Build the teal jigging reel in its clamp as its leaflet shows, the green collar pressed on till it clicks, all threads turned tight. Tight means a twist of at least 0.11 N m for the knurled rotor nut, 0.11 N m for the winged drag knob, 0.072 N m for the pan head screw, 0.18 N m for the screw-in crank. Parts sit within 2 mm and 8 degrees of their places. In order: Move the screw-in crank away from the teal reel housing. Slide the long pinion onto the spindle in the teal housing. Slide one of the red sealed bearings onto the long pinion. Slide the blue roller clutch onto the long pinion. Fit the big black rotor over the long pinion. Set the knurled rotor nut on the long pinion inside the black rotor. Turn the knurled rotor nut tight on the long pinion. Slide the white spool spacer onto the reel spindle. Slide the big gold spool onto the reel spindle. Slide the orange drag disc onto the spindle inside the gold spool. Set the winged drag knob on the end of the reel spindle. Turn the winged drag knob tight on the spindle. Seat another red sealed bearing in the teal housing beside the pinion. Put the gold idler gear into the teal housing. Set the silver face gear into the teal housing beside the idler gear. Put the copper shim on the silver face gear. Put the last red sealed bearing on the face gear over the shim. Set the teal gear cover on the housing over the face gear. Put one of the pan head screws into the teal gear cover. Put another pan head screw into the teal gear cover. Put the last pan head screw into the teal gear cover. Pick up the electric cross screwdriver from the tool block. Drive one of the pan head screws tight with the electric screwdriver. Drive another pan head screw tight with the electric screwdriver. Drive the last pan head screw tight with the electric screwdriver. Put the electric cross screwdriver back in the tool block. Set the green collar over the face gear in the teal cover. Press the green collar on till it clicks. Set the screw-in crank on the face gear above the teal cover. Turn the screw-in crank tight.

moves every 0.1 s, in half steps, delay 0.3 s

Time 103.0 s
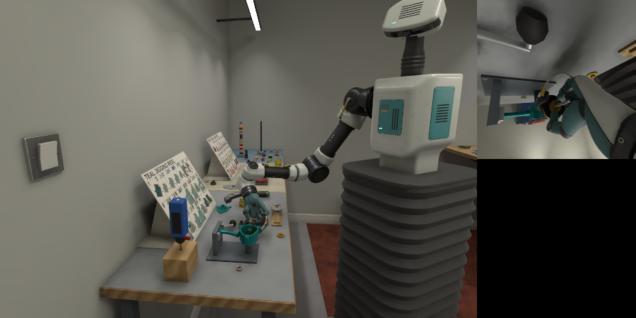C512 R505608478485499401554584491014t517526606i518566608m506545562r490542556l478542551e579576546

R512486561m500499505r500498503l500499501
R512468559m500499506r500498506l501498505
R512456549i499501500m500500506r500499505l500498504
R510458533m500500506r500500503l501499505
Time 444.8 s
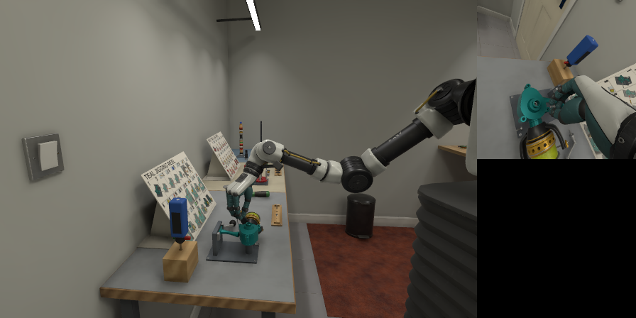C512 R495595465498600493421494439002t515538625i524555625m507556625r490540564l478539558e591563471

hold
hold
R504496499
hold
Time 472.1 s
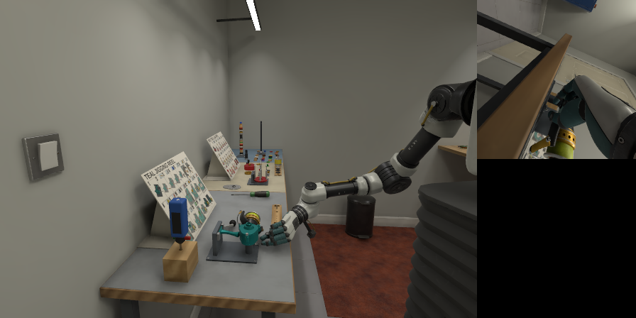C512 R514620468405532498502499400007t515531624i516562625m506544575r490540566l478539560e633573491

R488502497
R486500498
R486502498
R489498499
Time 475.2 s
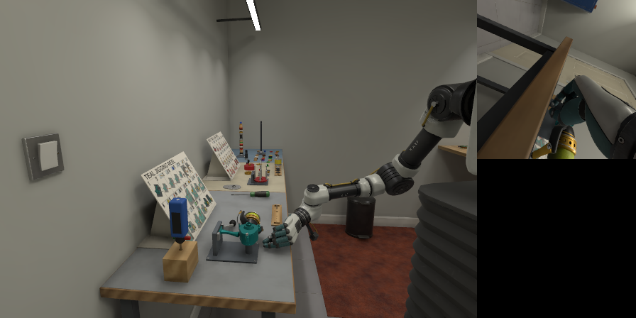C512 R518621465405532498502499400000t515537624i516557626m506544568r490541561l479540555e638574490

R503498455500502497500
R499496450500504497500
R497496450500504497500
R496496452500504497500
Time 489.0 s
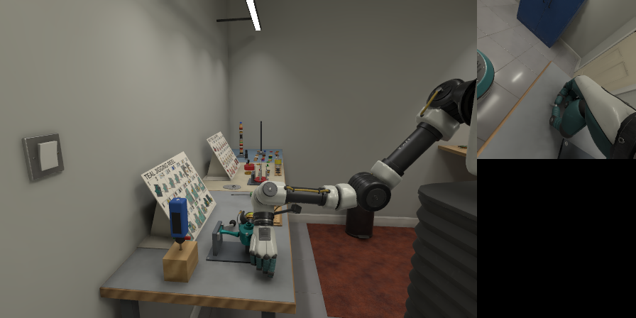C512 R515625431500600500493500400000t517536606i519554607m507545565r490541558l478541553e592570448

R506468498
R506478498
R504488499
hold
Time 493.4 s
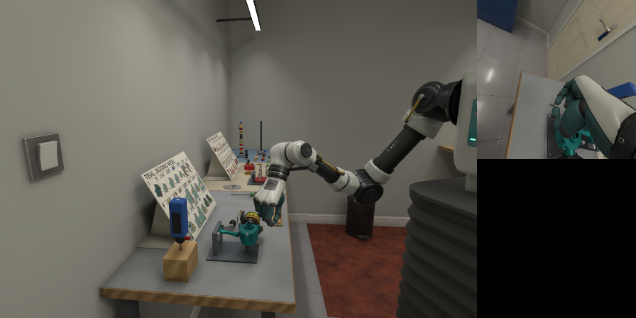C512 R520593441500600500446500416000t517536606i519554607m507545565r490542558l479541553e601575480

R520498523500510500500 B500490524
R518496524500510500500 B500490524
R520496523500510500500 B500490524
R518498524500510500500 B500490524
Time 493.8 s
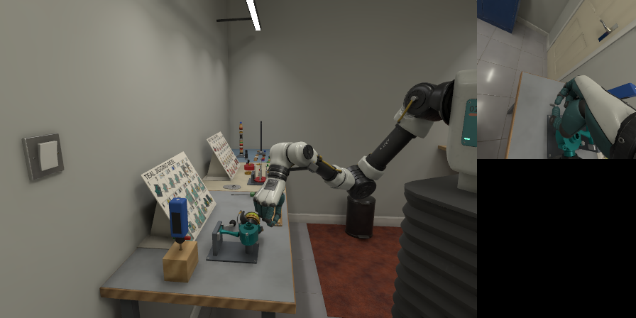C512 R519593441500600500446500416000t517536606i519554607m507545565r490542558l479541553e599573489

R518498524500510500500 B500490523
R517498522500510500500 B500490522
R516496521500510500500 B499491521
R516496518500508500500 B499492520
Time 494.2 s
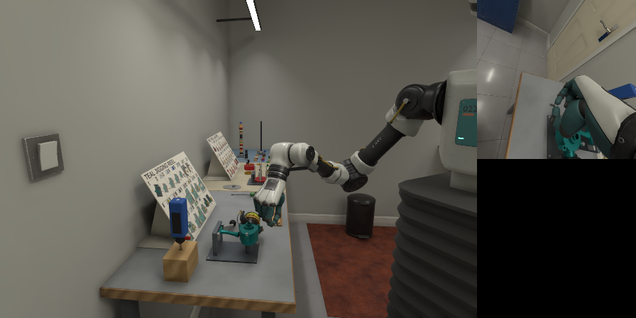C512 R519593441500600500446500416000t517536606i519554607m507545565r490542558l479541553e596569500

R516496518500508500500 B500492519
R515498516500508500500 B500492517
R511500514500508500500 B500493516
R510498513500506500500 B500494515
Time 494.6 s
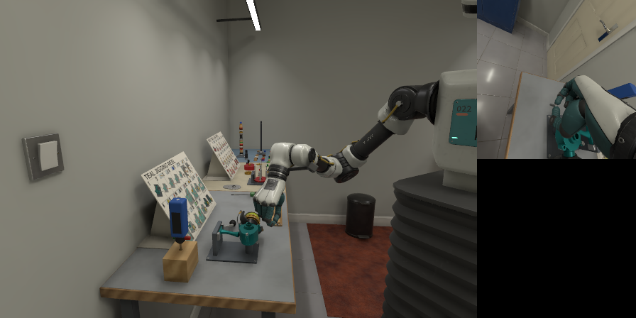C512 R520592441500600500446500416000t517536606i519554607m507545565r490542558l479541553e592563510

R511498511500504500500 B500495513
R509498508500504500500 B500495511
R508498507500504500500 B500496509
R506496505 B500497507
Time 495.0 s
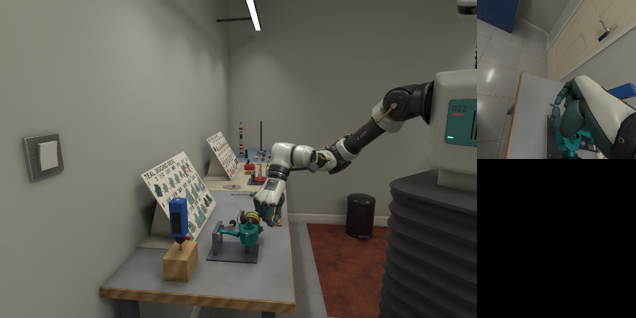C512 R519592441500600500446500416000t517536606i519554607m507545565r490542558l479541553e588556517

R505498504500502500500 B500498505
B500499503
hold
hold
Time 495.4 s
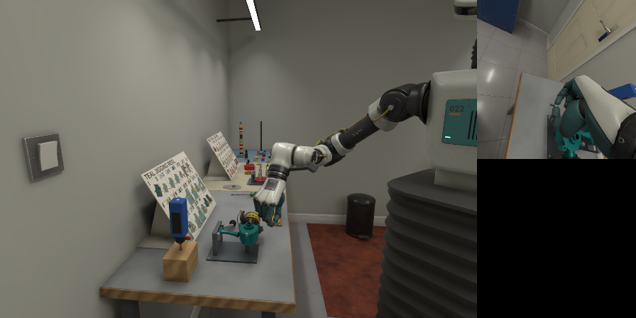C512 R520592441500600500446500416000t517536606i519554607m507545565r490542558l479541553e585551521

R499498498501500502500
R495496506509504511500
R491496515517508522500
R490494520522510529500
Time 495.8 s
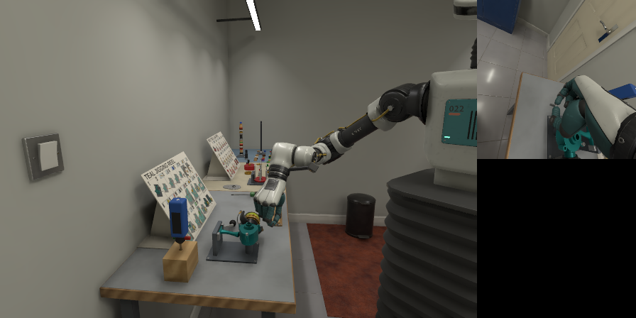C512 R520593441500600500446500416000t517536606i519554607m507545565r490542558l479541553e585551521

R489494521523510530500
R489494521525510529500t501503499i501496498
R487496520525510529500m500500499
R487496520525510529500
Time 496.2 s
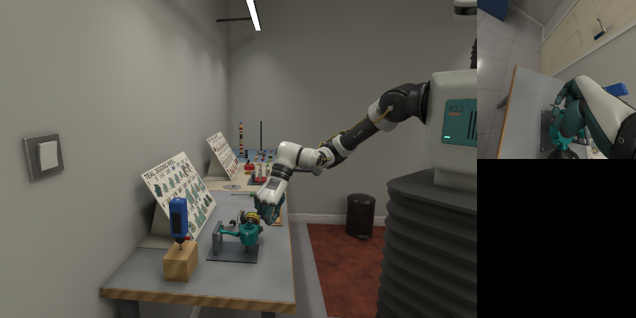C512 R517592445486598511442501419000t517536606i519554607m507545565r490542558l479541553e590559517

R489496519523510530500
R491498517523510530500
R491500517523508530500
R492500516523508530500
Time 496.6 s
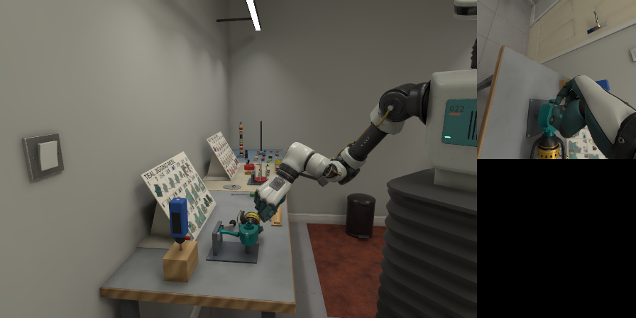C512 R514591450469591527436501423000t518535606i519554607m507545565r490542558l479541553e600573505

R495502516523506530500
R497504515524506532500
R497506512524506532500
R497506512524506534500
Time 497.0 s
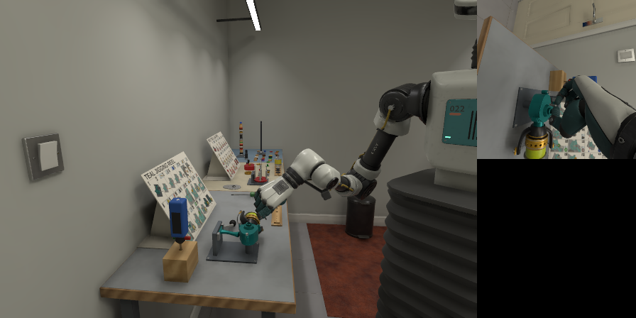C512 R512591454453578542432499427000t518535606i519554607m507545564r490542558l479541553e611581493

R499506511524504534500t500502500i500498499m500500501
R500508510524504534500m500499502r500500501l500500501
R500508510523504533500m500499503r500499502l500499502
R500510510524502532500t500502499
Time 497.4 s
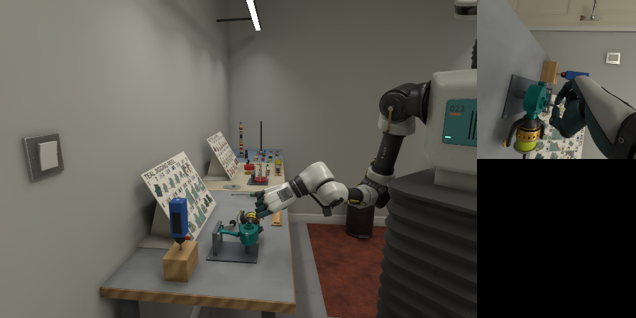C512 R510592458440558555430496429000t518535606i519554607m507545564r490542558l479541553e621584486

R499510508524502532500
R499510508522502531500
R497510510522502531500
R497510510521502527500
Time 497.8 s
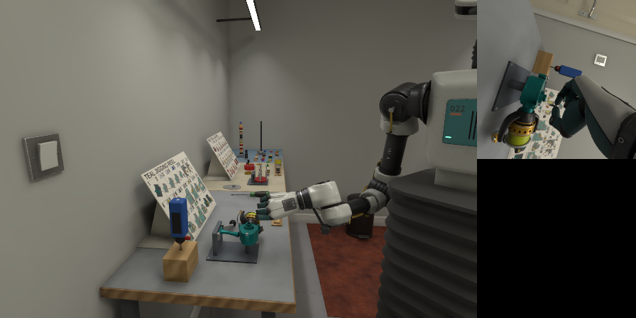C512 R510593460432534564429492430000t517535607i519554608m507543567r490541560l478540554e626583488

R498510507518500524500
R496510505511500517500
R495510504
R494506502502500503500
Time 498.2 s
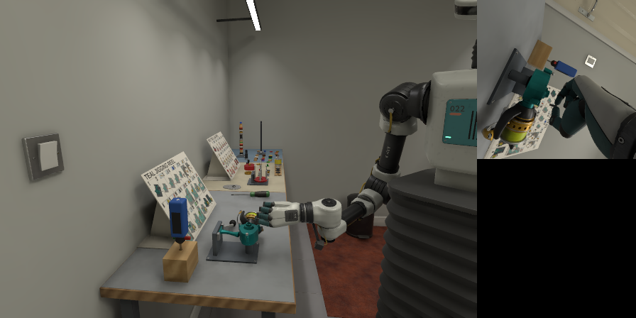C512 R510595463428511569430488429000t517535606i519554608m507544567r490541560l478540554e624582492

Rt500503499i500497499m500501499
Rr500501499l500501499
Ri501496498
hold
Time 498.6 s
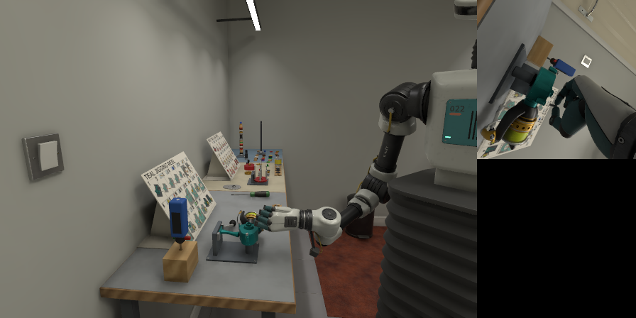C512 R509597464428504569431486429000t517535606i519554608m507544567r490541560l478540554e623582493

hold
hold
R499498496m500500499
hold
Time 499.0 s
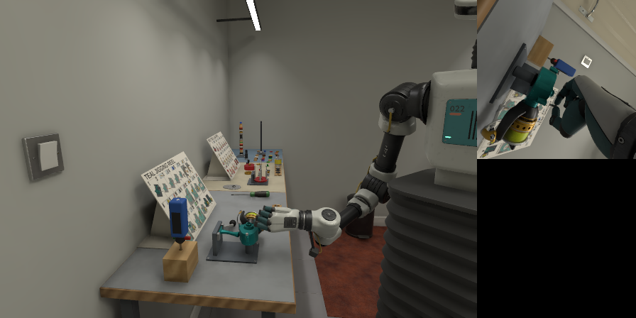C512 R509597464428504569431486429000t517535607i519554608m507544566r490542559l478541554e623582493

hold
hold
R500500500490500507500t501504498r500500499
R501502502482500516500l501500499
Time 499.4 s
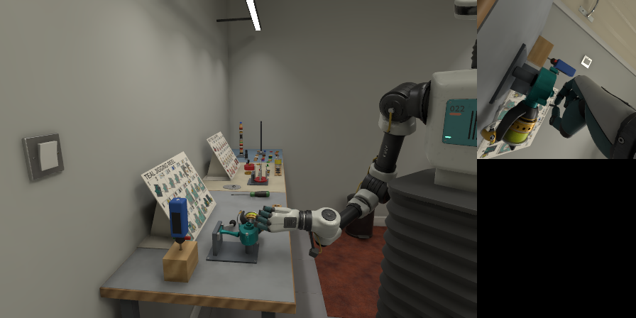C512 R508597464428504569431486429000t517535607i519554608m507544566r490542559l478541554e623582493

R502504503479500521500
R501504502477500520500
R500502500485500514500
hold
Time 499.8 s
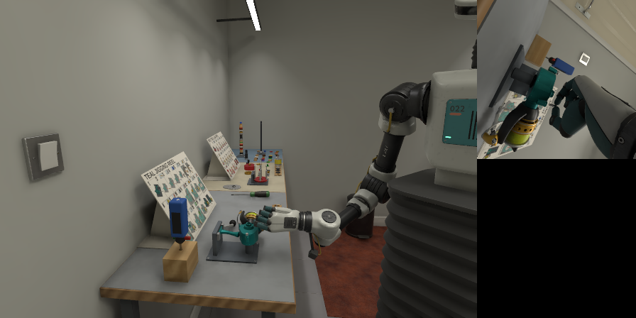C512 R509597464427504569432477430000t517536606i519554608m507544566r490542558l479541553e622581493

Rm500500499
Rr499500499
hold
R502498499
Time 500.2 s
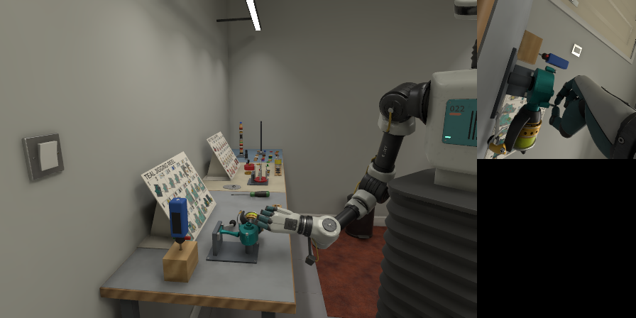C512 R509598464427504568435465433000t517536606i519554608m507544565r490542558l479541553e621582493

R501500502
R501502502
R500502500
R500502497
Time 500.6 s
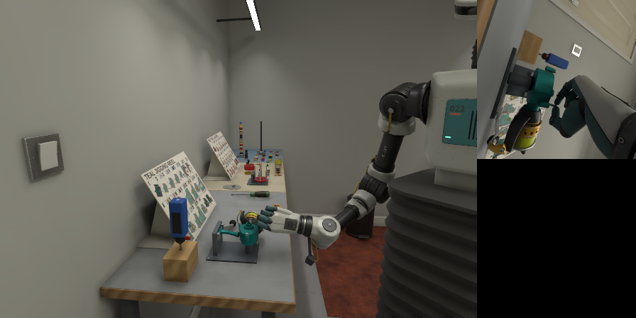C512 R509598464427504568435465433000t518536606i519554608m507544565r490542558l479541552e621582493

R500502497
R500504497
hold
hold
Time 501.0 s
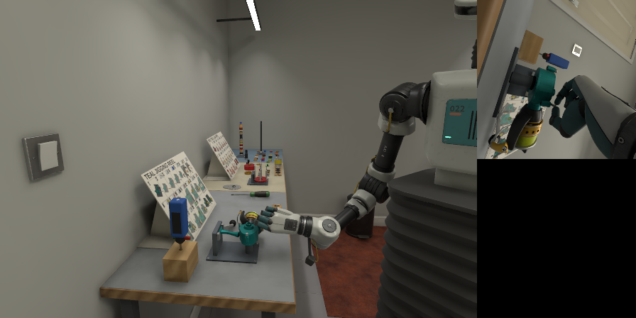C512 R509599465427504568435465433000t517535607i519554608m507544565r490542558l479541552e621582493

hold
R499494498
R500492500
R502490499
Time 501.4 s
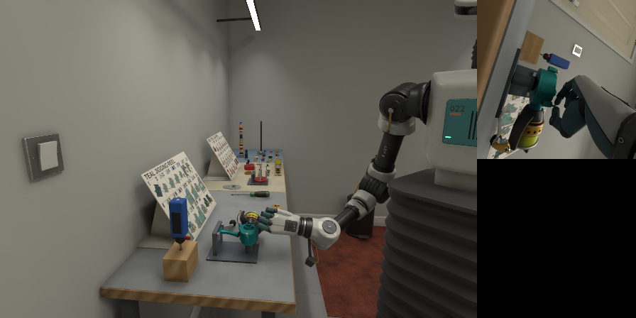C512 R509600465427504568435465433000t517535607i519554608m507544565r490542558l479541552e621582493

R500490497
R500490497
R500490497
hold
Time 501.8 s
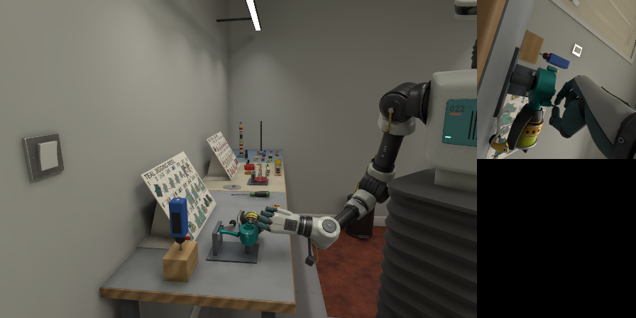C512 R509599465427504568435465433000t517535607i519554608m507544565r490542558l479541552e621581494

hold
hold
R504498492503500485500
R507498487506500468500
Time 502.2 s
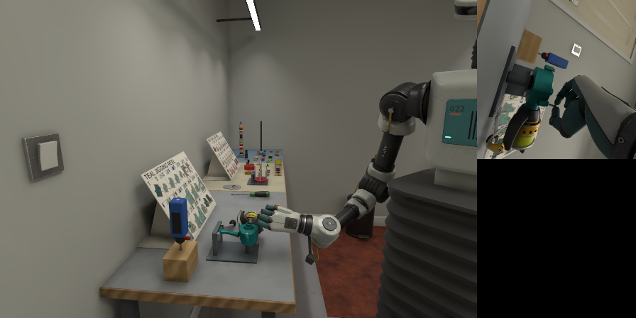C512 R509597465427504568435465433000t517535607i519554608m507544565r490542558l479541552e621581494

R509496483507500460500
R511496484507500460500
R507498487507500470500
R504502489506500478500
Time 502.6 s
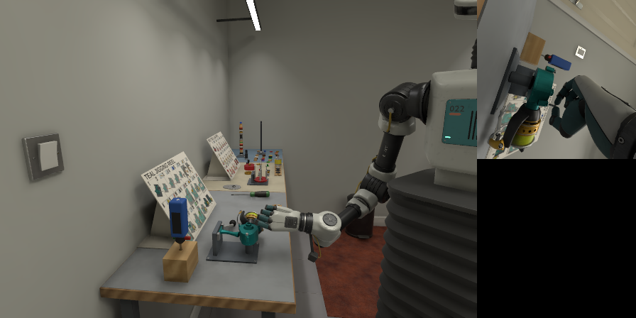C512 R510598464428513569431476432000t517535607i519554608m507544565r490542558l479541552e625582492

R502506493
R502506496501500494500
R500508497
R499506498
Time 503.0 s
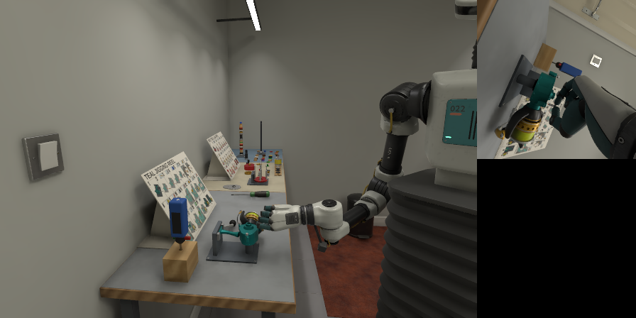C512 R511599461432524569428492431000t517535607i519554608m507544565r490542558l479541552e627584487

R499504498
hold
hold
hold
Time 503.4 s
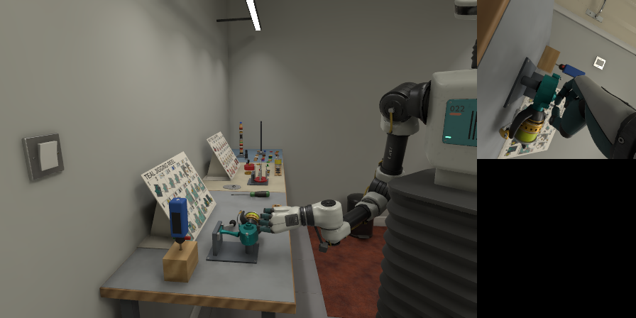C512 R511601461432525569428493431000t517535607i519554608m507544565r490542558l479541552e627584487

hold
R500498500
R498498501
hold
R497498500
R497498500
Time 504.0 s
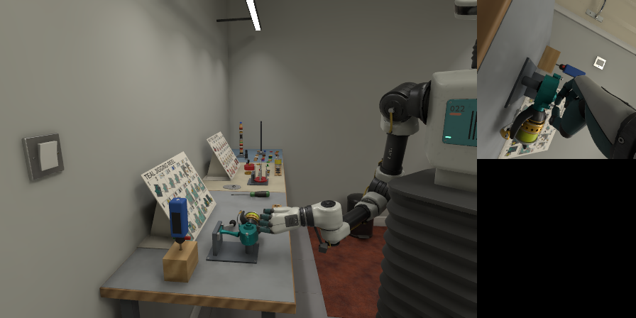C512 R511601462432525569428493431000t517535607i519554608m507544565r490542558l479541552e627584487

R497498500
R498498501
R498498501
hold
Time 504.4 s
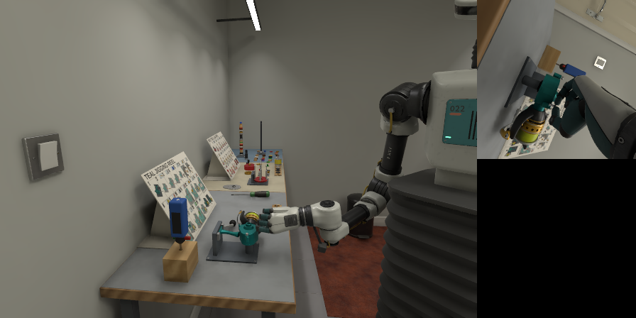C512 R510601462432525569428493431000t517535607i519554608m507544565r490542558l479541552e626583487

hold
hold
R500496497
R502494496
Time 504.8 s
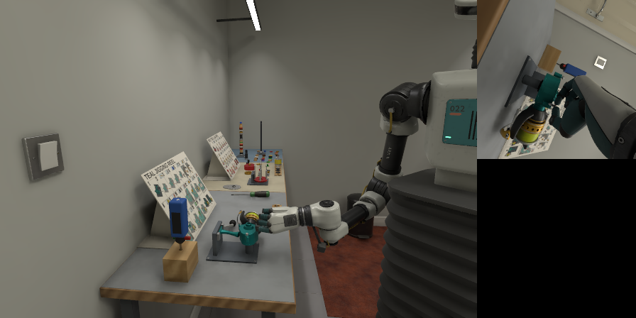C512 R510601462432525569428493431000t517535607i519554608m507544565r490542558l479541552e626583488

R502492496
R502490496
R502490496
R500488497
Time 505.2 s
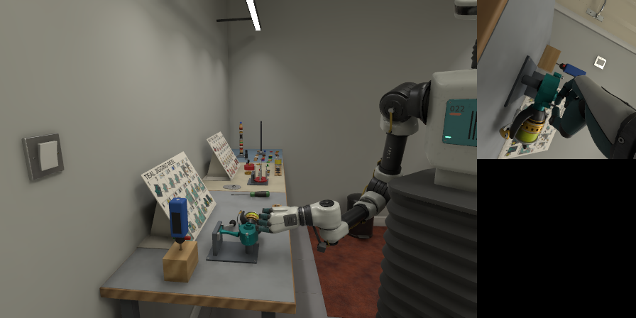C512 R510600462432525569428493431000t517535607i519554608m507544565r490542558l479541552e626583488

R498492501
R495494504
R495498504
R494498505
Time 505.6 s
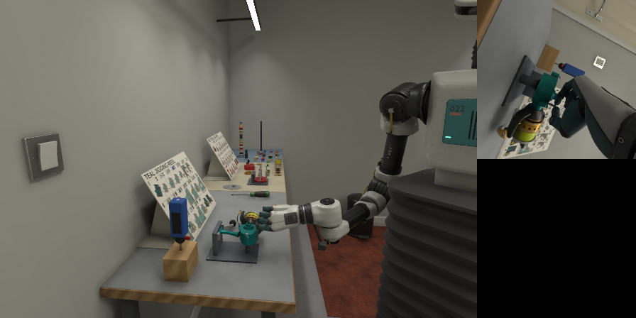C512 R510599462432525569428493431000t517535607i519554608m507544565r490542558l479541552e626583488

R494498505
R494496505
hold
hold
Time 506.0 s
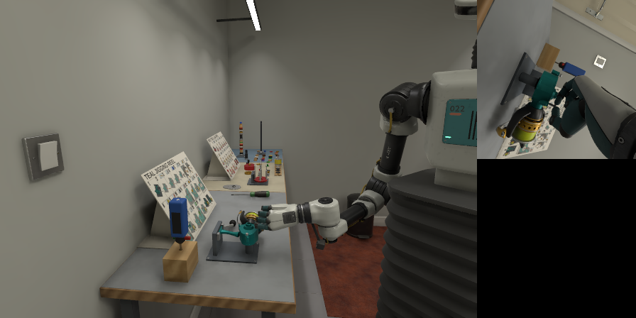C512 R509599464432525569428493431000t517535607i519554608m507544565r490542558l479541552e625583489

hold
R500498497
hold
R500500497
R500500497
R500500497
R502500499
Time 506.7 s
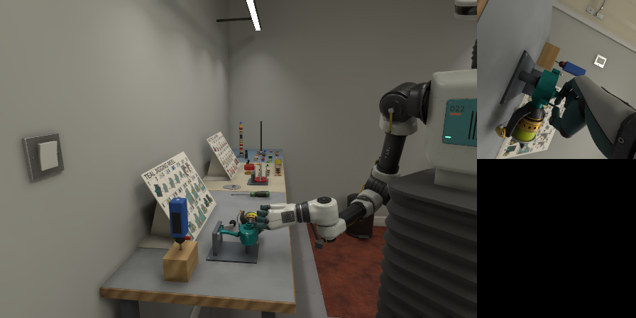C512 R509599464432525569428493431000t517535607i519554608m507544565r490542558l479541552e625583490

R502500499
hold
R500500497
hold
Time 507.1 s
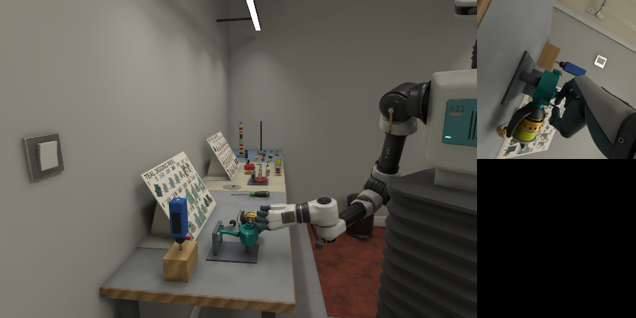C512 R509599464432525569428493431000t517535607i519554608m507544565r490542558l479541552e625583490

R500500497
hold
hold
hold
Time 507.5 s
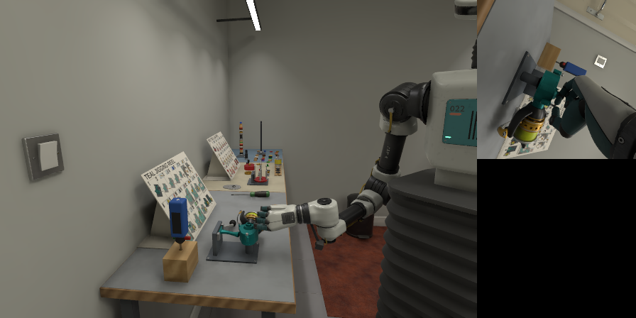C512 R509600464432525569428493431000t517535607i519554608m507544565r490542558l479541552e625583490

hold
R499500498
hold
R500500497
R500500497
hold
R499500498
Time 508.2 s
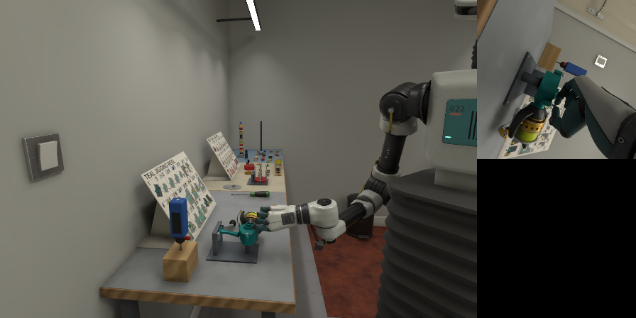C512 R509600464432525569428493431000t517535607i519554608m507544565r490542558l479541552e625583490

R499500498
hold
hold
hold
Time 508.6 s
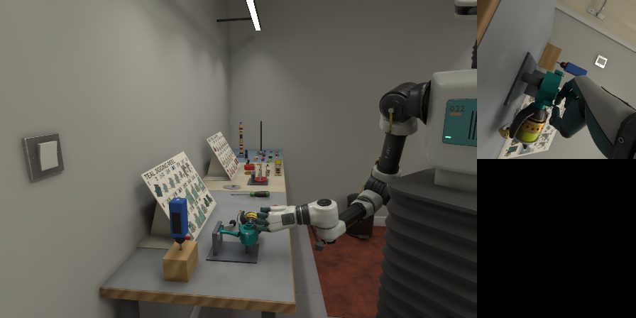C512 R509601464432525569428493431000t517536606i519554608m507544565r490542558l479541552e625583490

Rt500502499i500498499
Rt500499500i500499500
Rt500498500i500502500
Rt500495502i500505500
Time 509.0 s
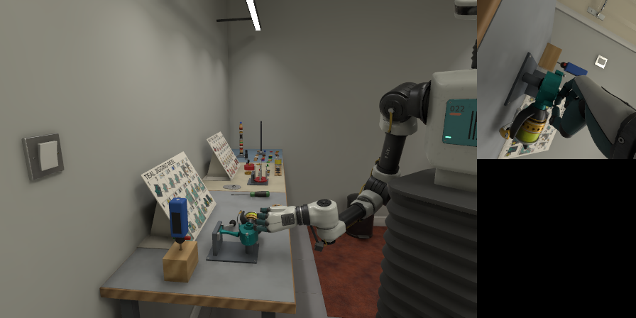C512 R509601464432525569428493431000t517536606i519554608m507544565r490542558l479541552e625583490

Rt500496500
Rt500499500i499505500m500499504r500499503l500499502
Rt500501499r500498503
Rr500500502
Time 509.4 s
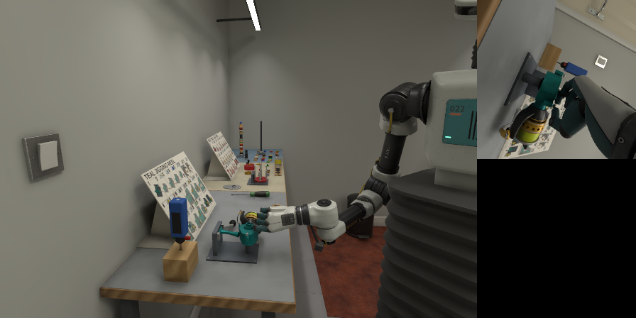C512 R509601464432525569428493431005t517532607i519558608m507544565r490542558l479541552e625583490

R502496496m500500503r500500502l501499502
R504492495m500500504r500500504l501499504
R504490495m500500504r500499505
R504490495m499500503r500500502
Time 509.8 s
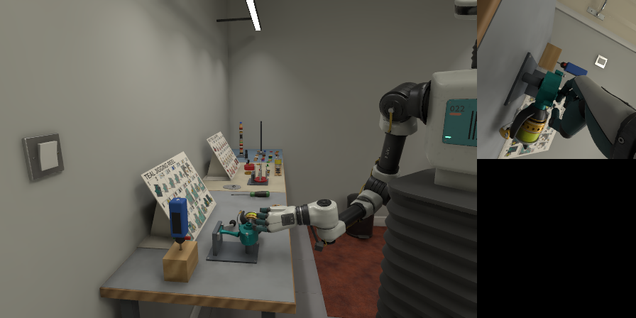C512 R509601464432525569428493431005t517533606i518561608m507543569r490541561l478540555e625583490

R504490495r500500502l500500502
R505490494
R504490495m500500501
hold
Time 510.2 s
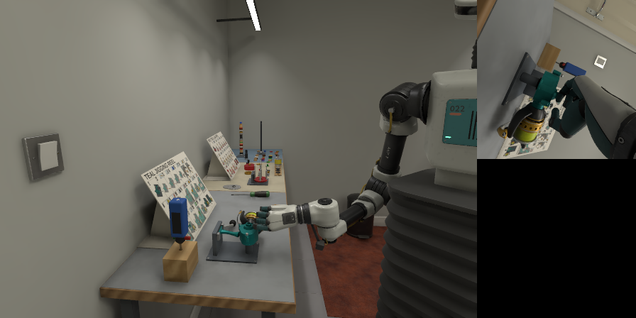C512 R509599463432525569428493431005t517533606i518561608m506543573r490540565l479539559e625583489

hold
hold
R504486495
R507472490
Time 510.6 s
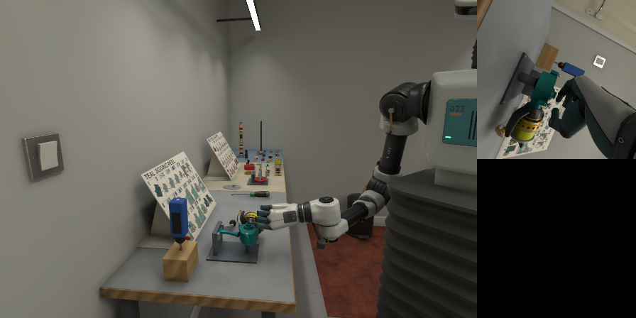C512 R510598463432525569428493431005t517533606i518561608m506543574r490540566l478539560e626583489

R510464487
R510460487499500498500
R509456488494500492500
R508452491486502485500
R507448492477502480500
